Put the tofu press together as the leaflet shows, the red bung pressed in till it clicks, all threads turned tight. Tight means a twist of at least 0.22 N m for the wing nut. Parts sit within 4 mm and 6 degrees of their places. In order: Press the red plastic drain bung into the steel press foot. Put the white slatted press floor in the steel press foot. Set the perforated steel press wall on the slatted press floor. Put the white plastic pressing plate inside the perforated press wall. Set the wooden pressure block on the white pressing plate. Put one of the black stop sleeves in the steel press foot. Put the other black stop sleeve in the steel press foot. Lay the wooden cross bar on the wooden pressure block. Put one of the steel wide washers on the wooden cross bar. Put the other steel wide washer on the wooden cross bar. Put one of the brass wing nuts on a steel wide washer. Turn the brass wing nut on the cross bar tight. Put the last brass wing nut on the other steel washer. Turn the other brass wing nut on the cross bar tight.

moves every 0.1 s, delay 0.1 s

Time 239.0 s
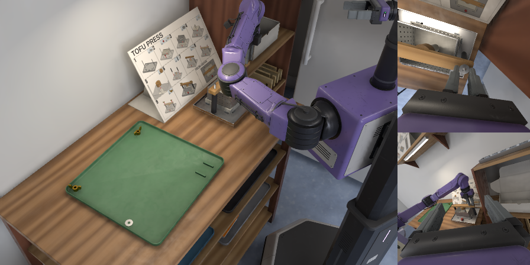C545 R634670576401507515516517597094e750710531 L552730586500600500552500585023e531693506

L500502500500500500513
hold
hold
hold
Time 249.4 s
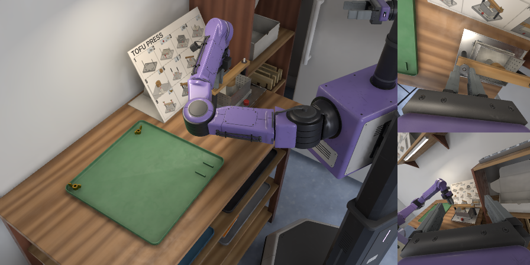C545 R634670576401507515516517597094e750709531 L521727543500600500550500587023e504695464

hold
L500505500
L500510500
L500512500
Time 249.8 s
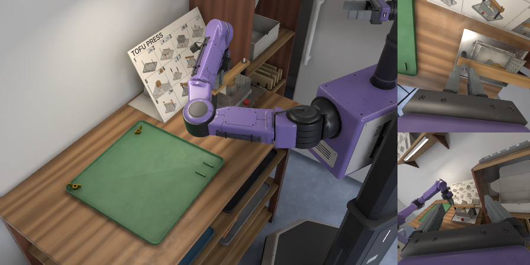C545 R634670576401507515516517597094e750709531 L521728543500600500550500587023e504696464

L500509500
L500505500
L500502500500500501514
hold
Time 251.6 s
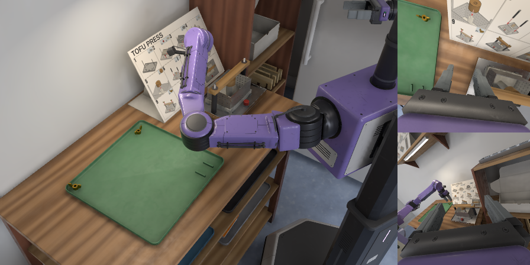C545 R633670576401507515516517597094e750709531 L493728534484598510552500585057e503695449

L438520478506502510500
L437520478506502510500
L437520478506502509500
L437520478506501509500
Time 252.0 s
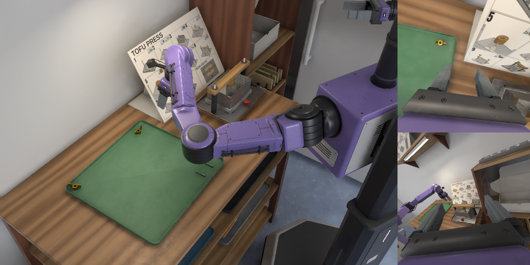C545 R634670576401507515516517597094e750709530 L472735527474595517554500584057e503695438

L438520478506501509500
L441522479505501509500
L455527484504501507500e503505490
L471530489503501505500
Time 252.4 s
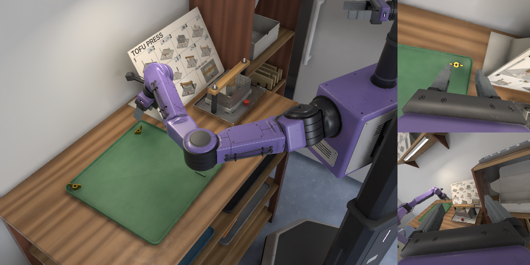C545 R634670575401507515516517597094e750709530 L451742520465591523555500583057e505694431

L486524495
hold
hold
hold
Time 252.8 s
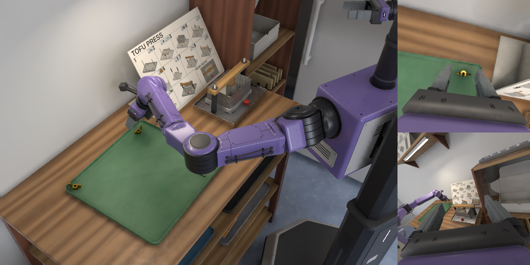C545 R634670576401507515516517597094e750709531 L446749518463589525556500583057e505696430

hold
hold
L501513502500497500500
L502525504500495500500
L502531504500495500500
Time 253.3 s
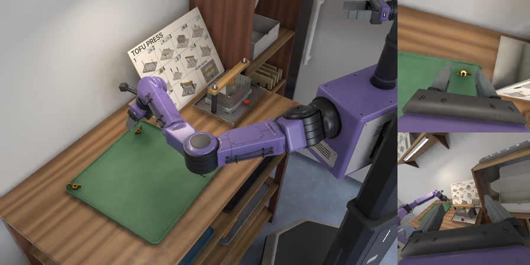C545 R634670576401507515516517597094e750709531 L446750518462589525555500583057e505696430

L501526502
L500516500
hold
L500502500
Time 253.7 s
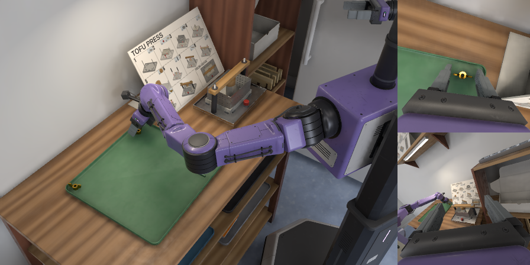C545 R633670576401507515516517597094e750709531 L446759519461589523551500586057e505698432

hold
L500500500500500500460
L500500500500500500460
L500500500500500500460
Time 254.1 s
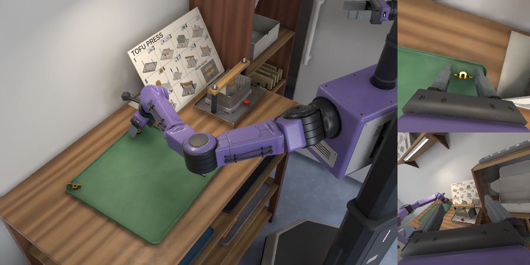C545 R634670576401507515516517597094e750709531 L446760519461589523551500586045e505698432

L500500500500500500490
L500499500500500500490
L500499500500500500490
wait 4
L500483500
L501465501500501500500
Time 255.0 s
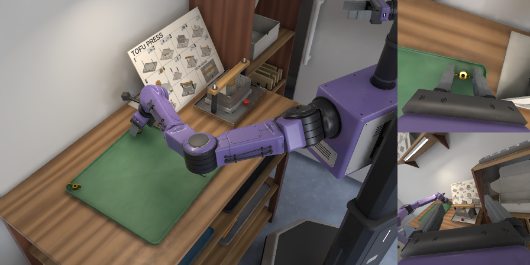C545 R634670576401507515516517597094e750709531 L446760519461589523551500586043e505698432

L501445501500503500500
L504437502500505500500
L514438509500507500500
L527446519500508500500
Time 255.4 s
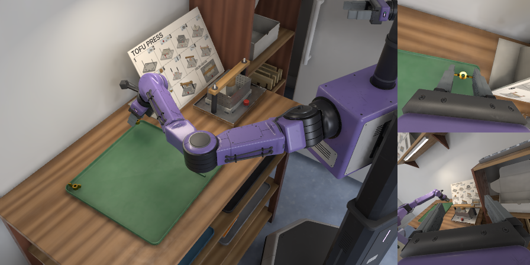C545 R634670576401507515516517597094e750709531 L446745519462589524554500584043e505695430

L540462529500508500500
L551477536500508500500e497504517
L557487540500508500500
L559491540500507499500
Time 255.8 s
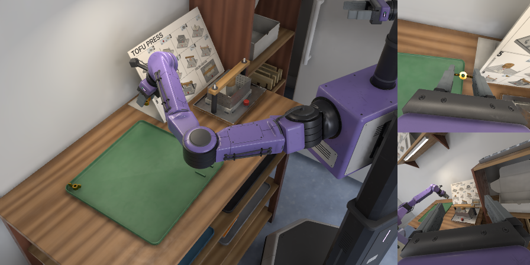C545 R634670576401507515516517597094e750709531 L458730527464589528561500579043e504693433

L558492540500507499500
L559493540500507500500
L559492541500507500500
L559492541500507500500e499504539
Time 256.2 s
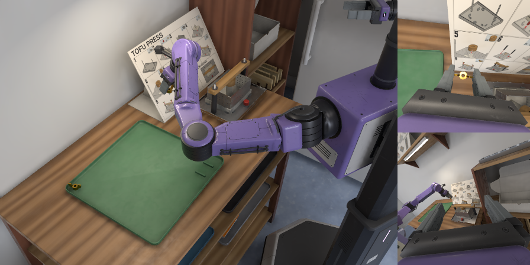C545 R633670576401507515516517597094e750709531 L478727541467589531568500573043e503695442

L559492541500507500500e501504542
L559493540500507500500e504505546
L559492540500507500500
L559492540500507500500
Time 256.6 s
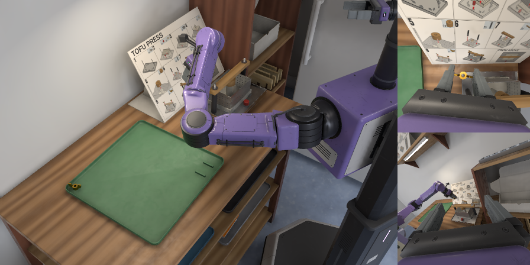C545 R634670576401507515516517597094e750709531 L499724555469589533574500568043e503697456

L559492540500507500500
L559492541500507500500
L559491541501507500500
L559491540501507499500
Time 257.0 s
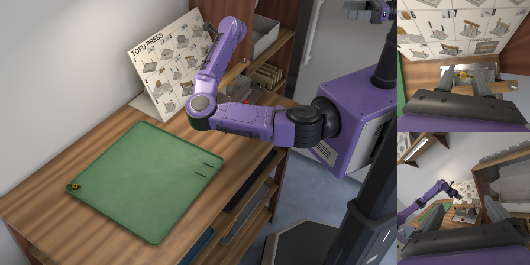C545 R634670576401507515516517597094e750709531 L519722568472589535579501562043e507696473

L560492539501507499500e526497548
L558493538501507500500
L549498533501506500500
L538503526500505500500
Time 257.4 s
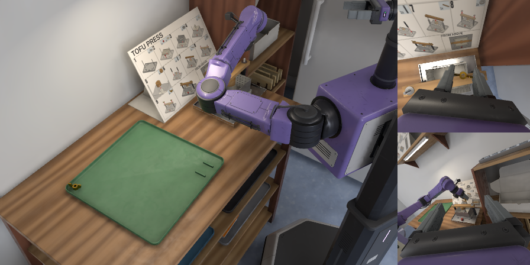C545 R634670576401507515516517597094e750709531 L542719583476589538584500554043e518693493

L522505515
hold
hold
hold
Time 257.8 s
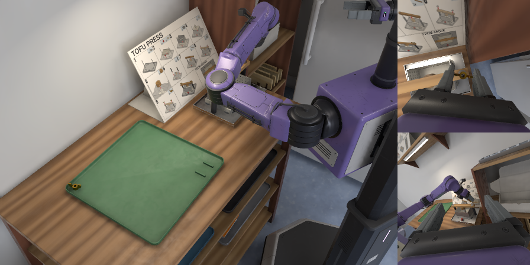C545 R634670576401507515516517597094e750709531 L549720589477589538586500551043e522693497

L500500500
hold
L500503500
L500508500
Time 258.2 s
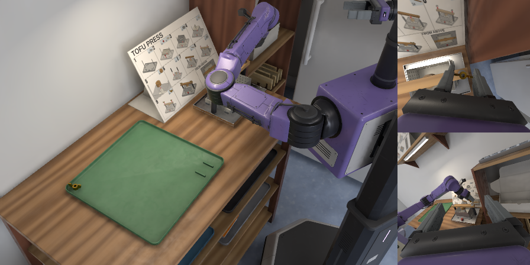C545 R634670576401507515516517597094e750709531 L549720589477589539586500551043e522694497

L499511499
L500511499
L500508500
L500505500
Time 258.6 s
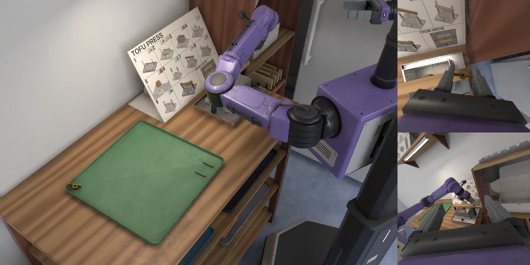C545 R634670576401507515516517597094e750709531 L549723588477589539586500551043e521695497

hold
hold
hold
L500505500
L500509500
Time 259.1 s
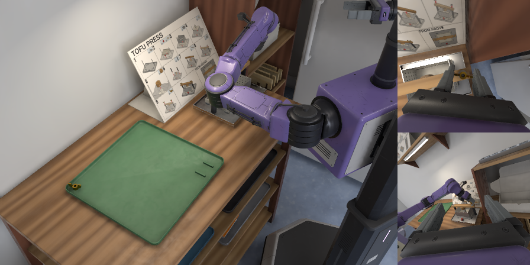C545 R634670576401507515516517597094e750709531 L549724589477589539586500551043e521696497

L500509499500500501500
L500505499
hold
L500501500500500500500
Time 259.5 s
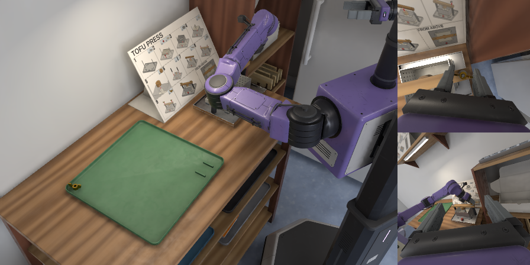C545 R634670576401507515516517597094e750709531 L549727588476589539586500551043e521697496

hold
hold
L500501500500500500533
hold
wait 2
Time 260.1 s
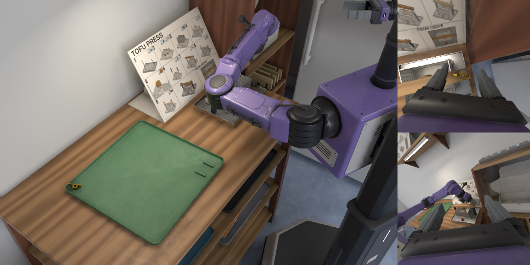C545 R634670576401507515516517597094e750709531 L549727588476589539586500551076e521697496

L500500499497500498500
L500500499492500495500
L501501498487500492500
L502502498484500490500
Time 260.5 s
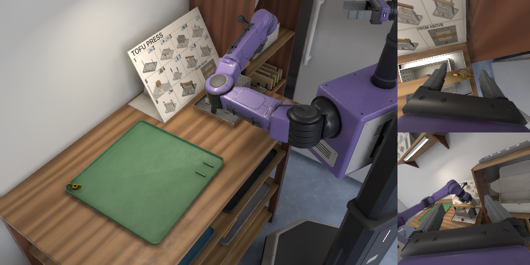C545 R634670575401507515516517597094e750709531 L549727588478591536586500551076e522697497

L502503497483500490500
L502503497483500490500
L502503497483500490500
L502503497483500490500
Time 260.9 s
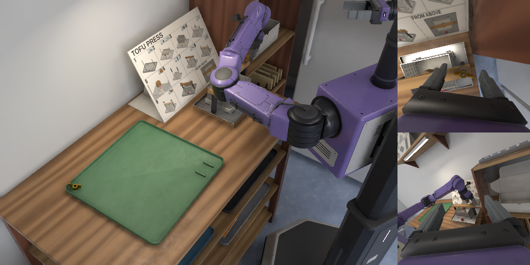C545 R634670576401507515516517597094e750709531 L550728587489598517586501551076e526693502

L502502498487488490500
L501501499493467493500
L501500500498448497500e507508505
L500500500500438500500
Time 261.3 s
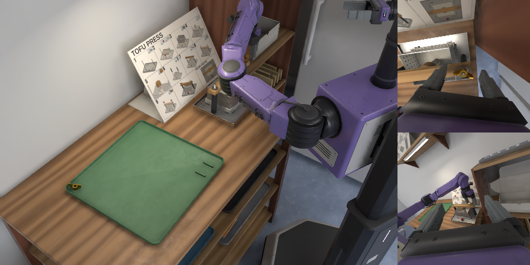C545 R634670576401507515516517597094e750709531 L550729587500600500573500568076e532691507

L500500500500435500500
L500500500500434500500
L500500500500434500500
L500500499500434500500
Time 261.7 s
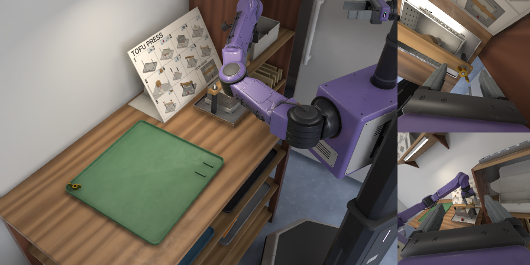C545 R634670576401507515516517597094e750709531 L550729587500600500505500600076e533694507

L503500494500446500500
L509500485500467500500e493514493
L516500484
L522500493
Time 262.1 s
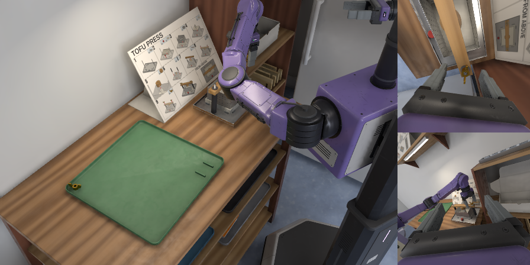C545 R634670576401507515516517597094e750709531 L552729585500600500452500588076e532697507

L525500498
L526500495499500500500
L520500485
L510500477
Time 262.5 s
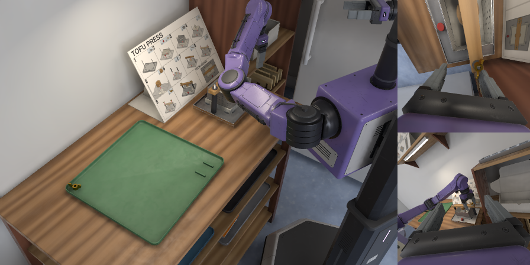C545 R634670576401507515516517597094e750709531 L559729583500600500449500586076e533699507

L499500474
L487500476
L478500481
L472500486
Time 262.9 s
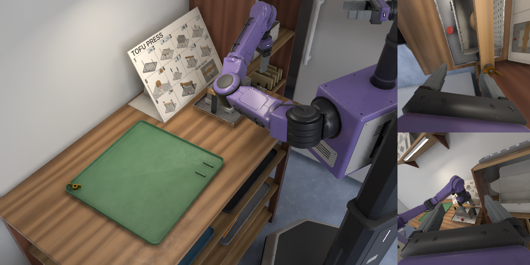C545 R634670576401507515516517597094e750709531 L561729575500600500449500586076e528702503

L471500495
L474500507
L484500518
L496500525
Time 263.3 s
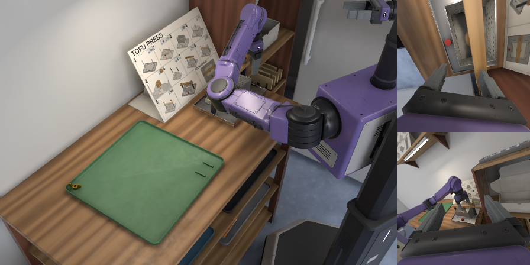C545 R633670575401507515516517597094e750709531 L551729573500600500449500586075e524701499

L507500526
L518500523
L525500517
L530499509
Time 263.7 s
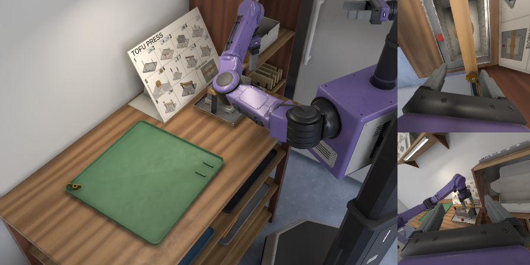C545 R633670575401507515516517597094e750709531 L552729581500600499449501586076e529699504

L528499498
L522500486
L510500478
L498500475
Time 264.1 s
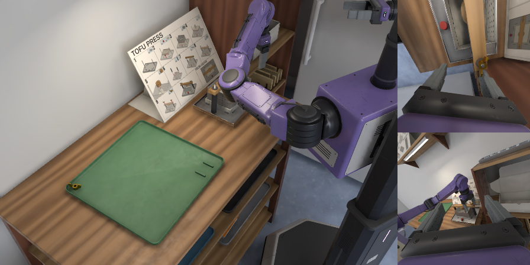C545 R634670576401507515516517597094e750709531 L561729581500600500449500586076e533699507

L487500476
L478499479
L473500486
L471500496
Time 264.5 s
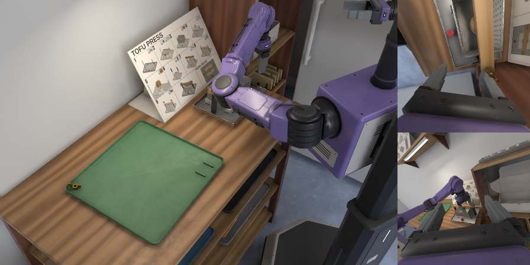C545 R634670576401507515516517597094e750709531 L559729574500600500449500586076e526701501

L475500508
L482500519
L495500524
L507500525
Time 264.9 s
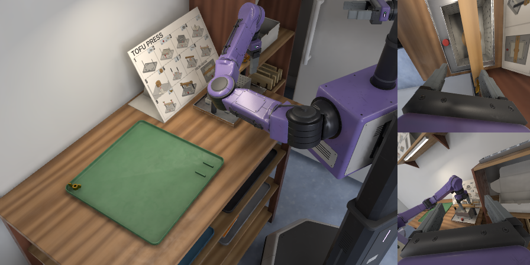C545 R634670575401507515516517597094e750709531 L551729575500600499449501586075e524700500

L519500522
L526500518
L528500509e516503512
L527500498e508507505
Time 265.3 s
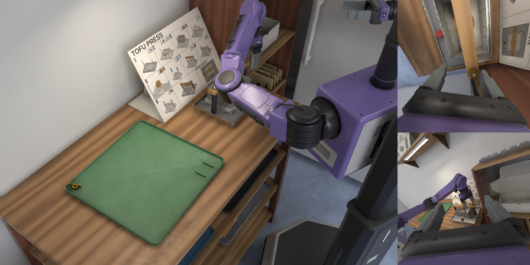C545 R633670576401507515516517597094e750709531 L556729583500600499449501586076e533698507

L520500485
L511499477
L499500474
L487500476
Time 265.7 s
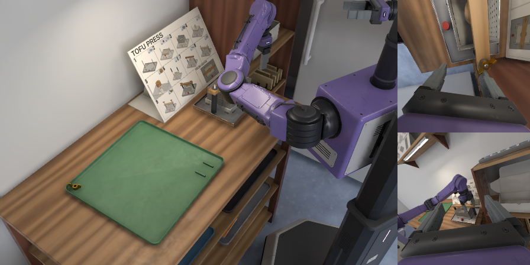C545 R633670576401507515516517597094e750709531 L562729580500600500449500586076e532701506

L478500481
L472500486
L471500495
L474500507
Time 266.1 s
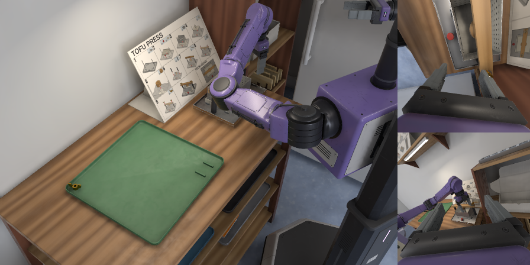C545 R634670576401507515516517597094e750709531 L556729573500600500449500586076e525702500

L484499518
L496500525
L507500526
L518500523
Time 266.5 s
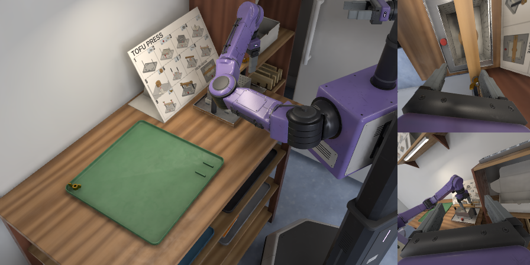C545 R634670575401507515516517597094e750709531 L550729576500600499449501586075e526700501

L525500517
L530500510
L528500499
L522500486
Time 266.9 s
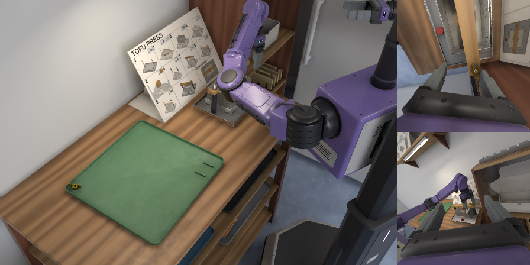C545 R633670576401507515516517597094e750709531 L557729583500600499449501586076e533699507

L511500478
L498499475
L486499476
L478499479
